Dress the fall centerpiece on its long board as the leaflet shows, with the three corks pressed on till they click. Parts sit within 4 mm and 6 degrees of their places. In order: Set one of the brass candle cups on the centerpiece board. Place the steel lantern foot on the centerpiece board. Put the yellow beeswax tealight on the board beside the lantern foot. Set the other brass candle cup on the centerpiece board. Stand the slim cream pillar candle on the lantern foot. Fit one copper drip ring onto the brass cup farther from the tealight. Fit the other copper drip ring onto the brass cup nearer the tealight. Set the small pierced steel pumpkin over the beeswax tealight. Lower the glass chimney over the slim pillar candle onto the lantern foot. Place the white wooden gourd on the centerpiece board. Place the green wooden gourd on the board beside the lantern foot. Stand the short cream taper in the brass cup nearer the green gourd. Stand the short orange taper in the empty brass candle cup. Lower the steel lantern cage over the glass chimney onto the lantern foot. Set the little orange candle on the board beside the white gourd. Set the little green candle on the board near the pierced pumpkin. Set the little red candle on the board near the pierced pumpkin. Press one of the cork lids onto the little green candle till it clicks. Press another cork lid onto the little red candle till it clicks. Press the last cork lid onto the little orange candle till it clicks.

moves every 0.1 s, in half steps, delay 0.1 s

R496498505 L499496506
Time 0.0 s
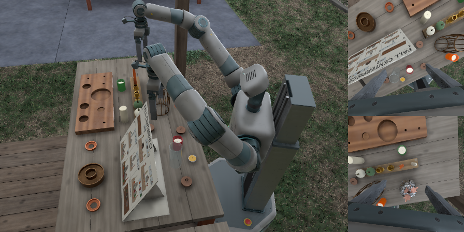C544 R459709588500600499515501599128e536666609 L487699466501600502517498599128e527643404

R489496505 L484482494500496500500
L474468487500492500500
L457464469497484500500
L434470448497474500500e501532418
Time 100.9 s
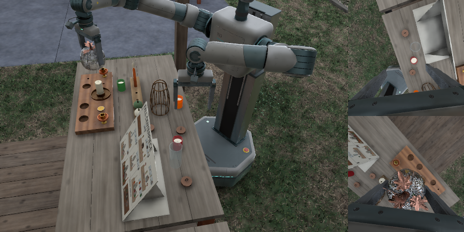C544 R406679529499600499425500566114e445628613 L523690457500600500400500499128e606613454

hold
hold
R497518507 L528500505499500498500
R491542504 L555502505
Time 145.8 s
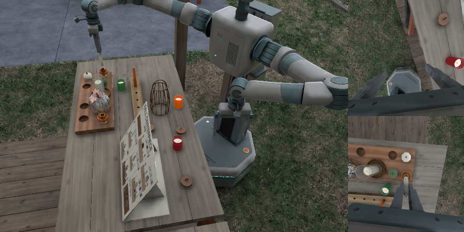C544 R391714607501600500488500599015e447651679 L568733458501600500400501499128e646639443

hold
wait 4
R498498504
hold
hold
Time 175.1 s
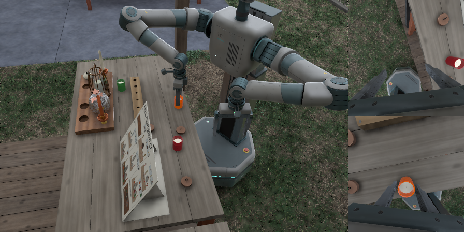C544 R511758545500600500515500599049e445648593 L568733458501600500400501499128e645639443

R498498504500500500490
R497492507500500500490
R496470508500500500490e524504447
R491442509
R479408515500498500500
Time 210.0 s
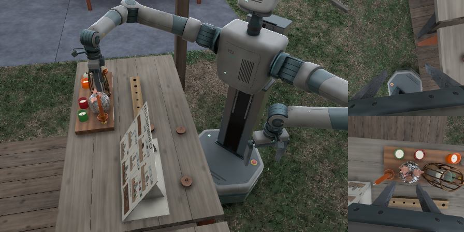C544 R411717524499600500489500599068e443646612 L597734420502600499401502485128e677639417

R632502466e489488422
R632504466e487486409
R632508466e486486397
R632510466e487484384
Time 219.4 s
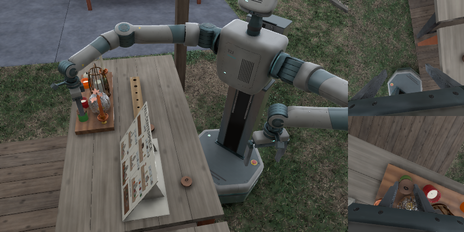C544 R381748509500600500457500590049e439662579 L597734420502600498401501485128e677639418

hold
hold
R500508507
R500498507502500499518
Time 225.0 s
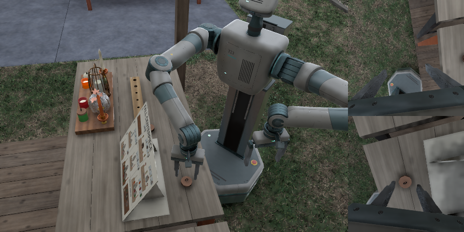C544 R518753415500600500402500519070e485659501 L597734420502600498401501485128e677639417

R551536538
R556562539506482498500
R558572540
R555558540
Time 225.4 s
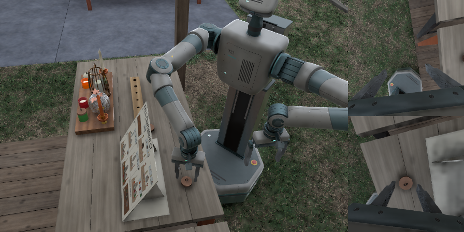C544 R519759415500600501402500519070e486661500 L597734420502600498401501485128e677639417

R553538541
R553522541
R553514541
hold
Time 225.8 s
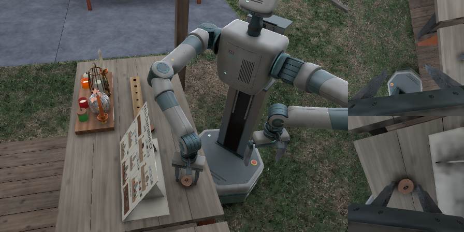C544 R519765415499600501402499519070e487665500 L597734420502600498401502485128e677639417

hold
R556506541504482495460
R554506542504482495460e577562456
R554506542505482497460e579562456
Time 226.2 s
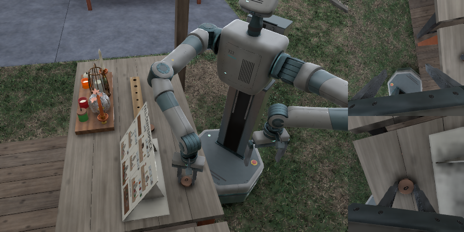C544 R519765415500600501402500519050e487666500 L597734420502600498401501485128e677639417

R553506541505482497490
R553502541505482497490
R550480540505482497490
R548452540503484498500
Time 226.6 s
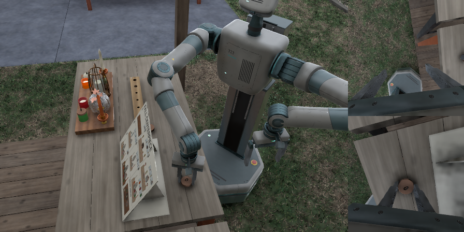C544 R519765415500600500402500519049e487664499 L597734420502600498401501485128e677639417

R543414541504486499500
R537390542506488498500
R528372544506490498500
R521368547506492498500
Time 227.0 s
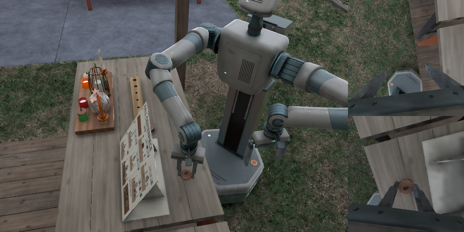C544 R518748415500600499402500521049e485656501 L597734420502600498401502485128e677639417

R511368551504494499500
R499370554504498499500
R487372555504502499500
R477376558504506499500e535482480
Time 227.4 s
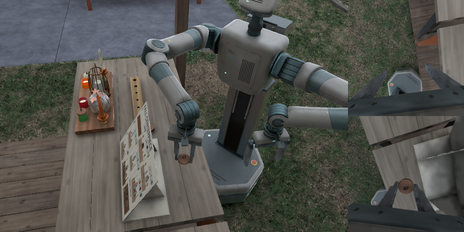C544 R514724418500600499403500525049e482643507 L597734420502600498401501485128e677639417

R465380561504510499500
R453384565503516500500
R438390568503520500500
R427400573503524500500
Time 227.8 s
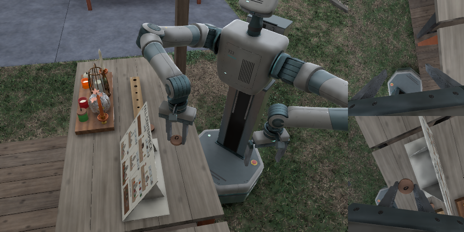C544 R505703426500600499406500535049e477630516 L597734420502600498401501485128e677639417

R415416581503528500500
R407432587502532499500e487508509
R400454590502534499500e480516514
R392472593502536499500e476524514
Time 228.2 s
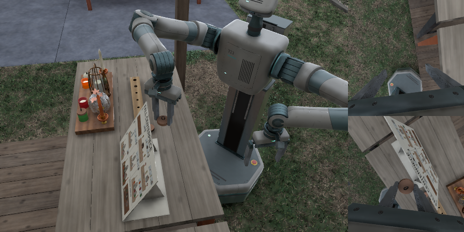C544 R491690439500600500414500551049e468622530 L597734420502600498401501485128e677639417

R387484594500538500500
R386492595500538500500
R386494595500538500500
R386496595502538499500
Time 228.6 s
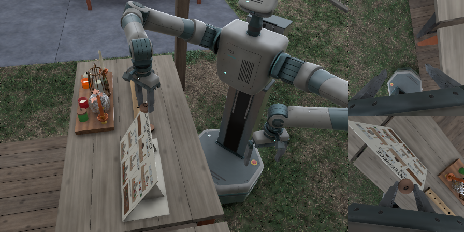C544 R472687454500600499427501568049e458621547 L597734420502600498401501485128e677639417

R386496595503538500500e481534508
R386496595503540500500e485530506
R389496595501540502500e486528505
R387496597500538500500e485532503
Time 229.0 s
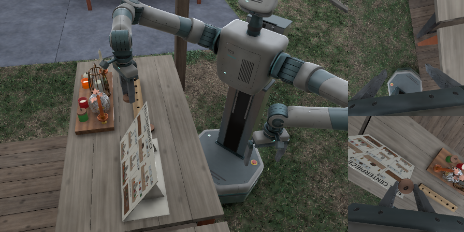C544 R453687470500600500444500583049e451623563 L597734420502600498401501485128e677639417

R387496597500538500500e486532500
R386494595500538500500e487534495
R386494595501538502500e490530490
R387496597501538502500e490528482
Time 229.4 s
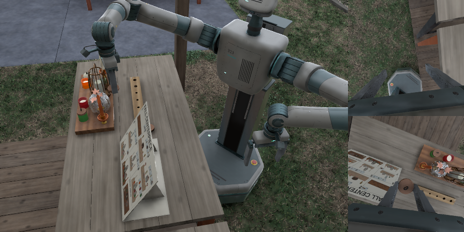C544 R434687485501600499465501594049e447626578 L597734420502600498401501485128e677639418

R389500595501538502500e491528480
R389504595500538500500e489530478
R389516595500538500500e489532474
R389526593500538500500
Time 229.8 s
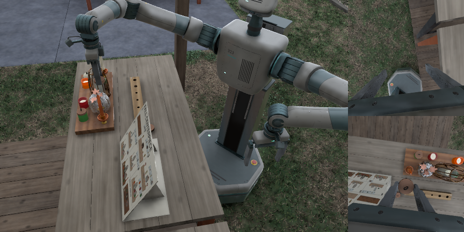C544 R415688501501600499486501599049e445629589 L597734420502600498401501485128e677639418

R392540590501536502500
R396552588501534502500
R402566583501532502500
R409578579501532502500
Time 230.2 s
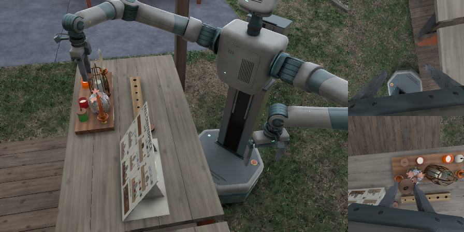C544 R397696515501600499508501600049e443635595 L597734420502600498401501485128e677639418

R416590571501530502500
R424602566501526502500
R434612556500522503500e485562444
R444618549500518503500e485562437
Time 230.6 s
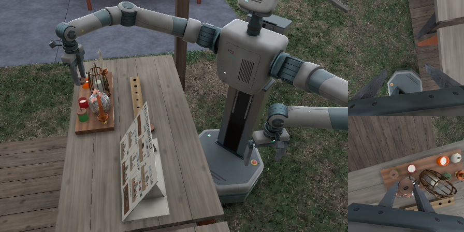C544 R383712527501600500524500597049e441643597 L597734420502600498401501485128e677639418

R458618537500514503500
R469612529498510501500
R481598521500506500500
R489578515500504500500
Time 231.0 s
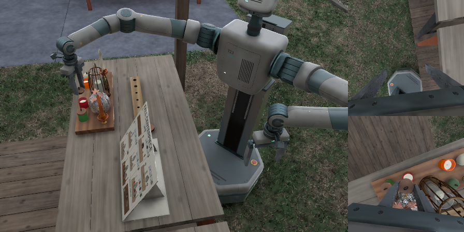C544 R376733532500600500532500595049e440652597 L597734420502600498401501485128e677639418

R494552509
R496530505
hold
hold
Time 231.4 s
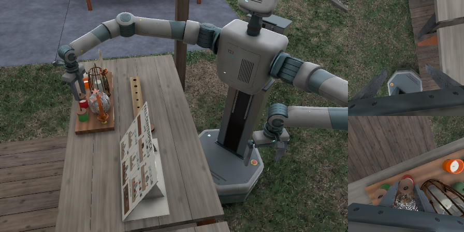C544 R375743533500600500533500594049e439657596 L597734420502600498401501485128e677639418

hold
R501496504
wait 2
R502500510
R505504514
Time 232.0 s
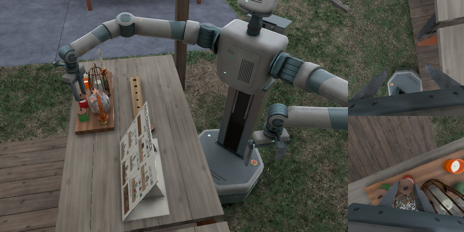C544 R376743533500600500533500594049e439658596 L597734420502600498401501485128e677639418

R505508514
R502510510
R500516507
R499524506
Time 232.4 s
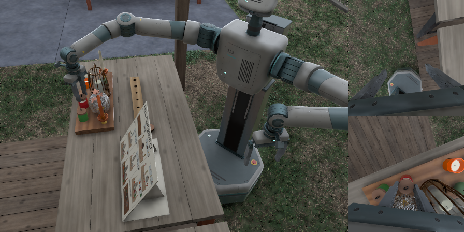C544 R376745534500600500533500594049e439658598 L597734420502600498401501485128e677639418

R499528506
R499528506
R501522504
hold
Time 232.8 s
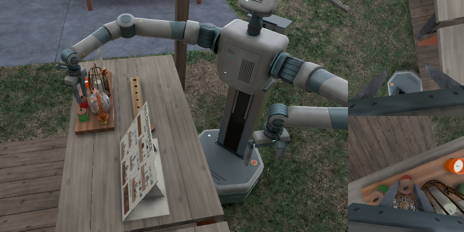C544 R376748534500600499533501594049e439660598 L598733420502600498401501485128e677639417

hold
hold
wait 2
R501508504
R501498504499500498518
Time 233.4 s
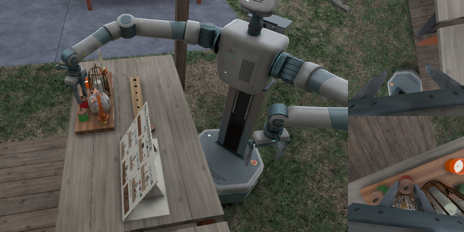C544 R376748534500600500533500594049e439661597 L598734420502600498401501485128e676639417

R501496504
hold
hold
R502486506
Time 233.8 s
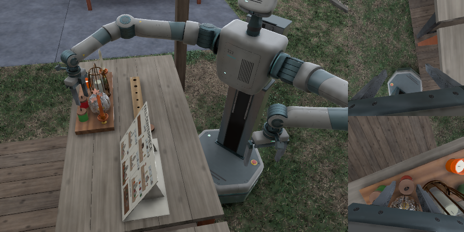C544 R376749534500600500533500594067e439661597 L597734420502600499401502485128e677640418

R500468507
R499442506
R501406504
R506378505e502456447
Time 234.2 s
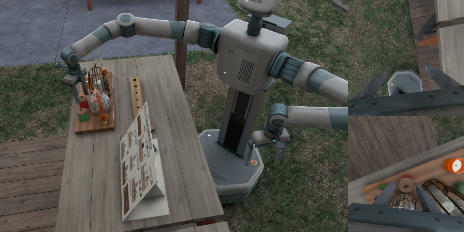C544 R377745534500600499533501594067e439659599 L597734420502600498401501485128e677639418

R516362506501498502500
R530360508501496502500
R554374511502494503500
R579392511502492503500
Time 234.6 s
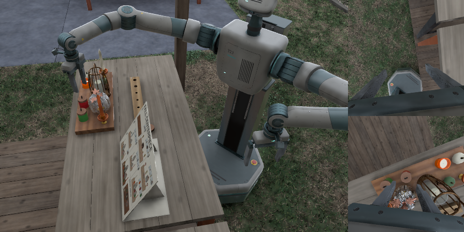C544 R379724534499600499532501595067e441649603 L597734420502600498401502485128e677639418

R605428510503490505500
R623462509503488505500
R633486504502486506500
R638494498501484504503e500494493
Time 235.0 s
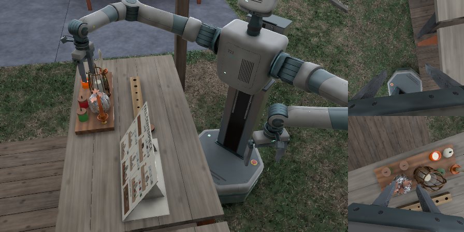C544 R395710535495600501527501596067e444645615 L597734420502600499401501485128e677639418

R638496488501484504500
R638498481502484503500
R636498471503484505500
R633498460501484504500e482464405
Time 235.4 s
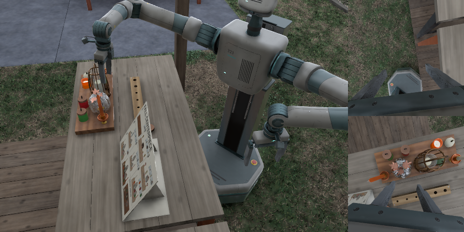C544 R419709533490600501518501598070e446645624 L597734420502600499401502485128e677640418

R627496447501484504500e479456380
R623496438501484504500e480446357
R619496429501486504500e481444335
R614500422501486504500e486446317
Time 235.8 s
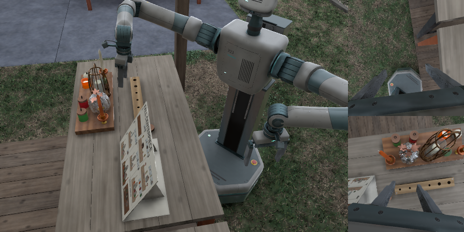C544 R441709524486599501509500600070e446641618 L597734420502600498401502485128e677639417

R606514418499486506500e490456302
R597534419501486504500e494472294
R583564427500488503500e495498295
R567592438498490501500e497524304
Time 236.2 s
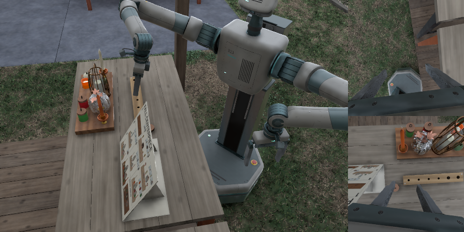C544 R459712510481598501501500600070e445633600 L597734420502600498401502485128e677639417

R550614453498492501500
R536624465498494501500
R526626477
R518620487497496500500e501584362
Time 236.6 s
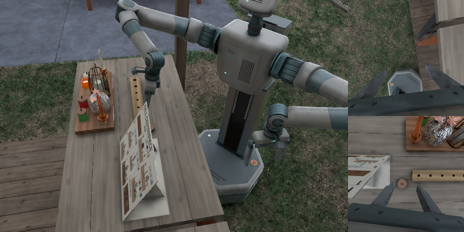C544 R469730499479598500496499600070e443636582 L597734420502600498401502485128e677639417

R509602496
R503580500
R500552503
R497530502500500500500
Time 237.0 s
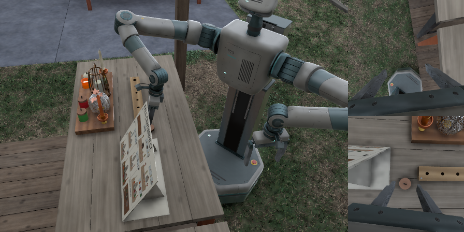C544 R472749497479598499494500600070e442645574 L597734420502600498401501485128e677639417

hold
hold
hold
hold
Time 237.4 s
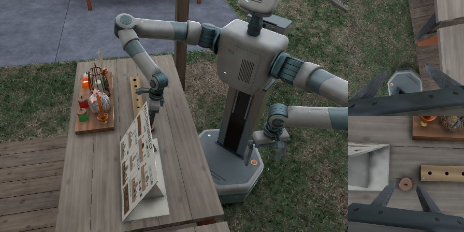C544 R472753497479598499494500600070e442648572 L597734420502600498401501485128e677639417

hold
R495496506
R493494507
R491494509
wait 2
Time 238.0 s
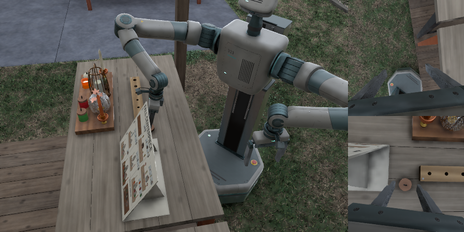C544 R471753497479598499494500600070e441648573 L597734420502600498401501485128e677639417

hold
R496500505
R497526502
R497552502
R497560502
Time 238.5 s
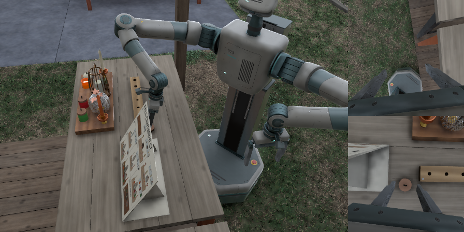C544 R471754497479598499494500600070e441649572 L597734420502600498401501485128e677639417

R497550502
R498530504
R497514507e515538421
R496502505e516528422
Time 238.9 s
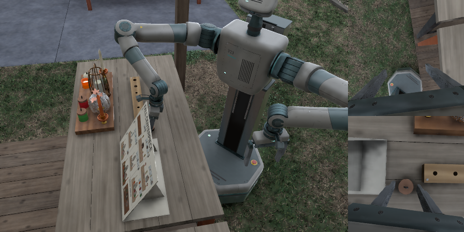C544 R472764497479598499494500600070e441655569 L597734420502600498401502485128e677639417

hold
R496496505
R496496505500500500460
R496496505500500500460
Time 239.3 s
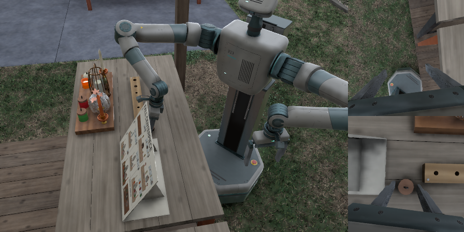C544 R472765497479598499494500600070e441654569 L597734420502600498401501485128e677640418

R496496505500500500460
R496496505500500500490
R496492505500500500490
R496470508500500500490
